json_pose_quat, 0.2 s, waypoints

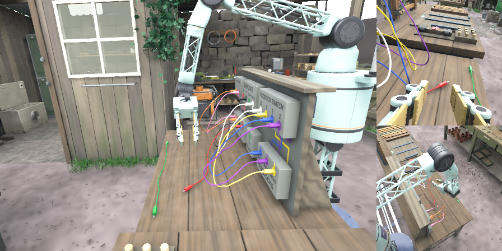R 781 269 141, -6 87 -49, 100 7 0, 44. Camera 757 1141 494, 2 -95 -32, -100 -1 -4
{"arm": {"position": [0.781, 0.269, 0.141], "rotation": [0.369, -0.590, -0.632, -0.342], "gripper": 0.044}}

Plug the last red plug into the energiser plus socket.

{"arm": {"position": [0.780, 0.315, 0.124], "rotation": [0.332, -0.648, -0.575, -0.373]}}
